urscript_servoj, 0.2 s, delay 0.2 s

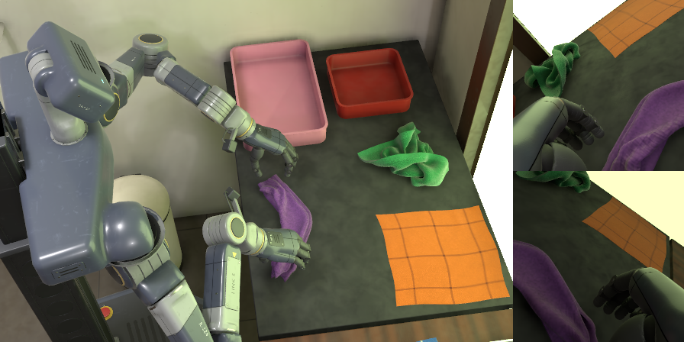R joints 65 56 -100 135 22 -90 74, 385 -153 57, 5 13 -99, 99 -16 3, 59, tips 15 10 124, 21 84 126, 4 84 125, -12 84 121, -27 86 110. L joints 48 69 -91 117 44 -68 54, 449 72 69, -1 -13 -99, -94 33 -4, 54, tips 15 -13 124, 21 -81 125, 4 -81 125, -13 -82 122, -28 -83 109. Torso joints 466. Base. Camera 110 -959 1429, 17 60 -78, 94 -33 -5
servoj([1.1370, 0.9750, -1.7519, 2.3511, 0.3897, -1.5640, 1.2979]) # right
rq_move(97) # right
set_thumb([0.015, 0.010, 0.124]) # right
set_index([0.021, 0.084, 0.126]) # right
set_middle([0.004, 0.084, 0.125]) # right
set_ring([-0.012, 0.084, 0.121]) # right
set_little([-0.027, 0.086, 0.110]) # right
servoj([0.8397, 1.2002, -1.5946, 2.0446, 0.7721, -1.1831, 0.9483]) # left
rq_move(113) # left
set_thumb([0.015, -0.013, 0.124]) # left
set_index([0.021, -0.081, 0.125]) # left
set_middle([0.004, -0.081, 0.125]) # left
set_ring([-0.013, -0.082, 0.122]) # left
set_little([-0.028, -0.083, 0.109]) # left
set_torso([0.466])
set_base([0.000, 0.000, 0.0000])

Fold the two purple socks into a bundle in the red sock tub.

servoj([1.2798, 1.0808, -1.7969, 2.3449, 0.5447, -1.2750, 1.0094]) # right
rq_move(98) # right
set_middle([0.004, 0.083, 0.125]) # right
set_little([-0.028, 0.086, 0.109]) # right
servoj([0.9668, 1.2848, -1.6065, 2.0184, 1.0623, -0.9910, 0.5130]) # left
set_thumb([0.015, -0.013, 0.125]) # left
set_little([-0.028, -0.084, 0.109]) # left
set_base([0.000, 0.000, 0.0002])
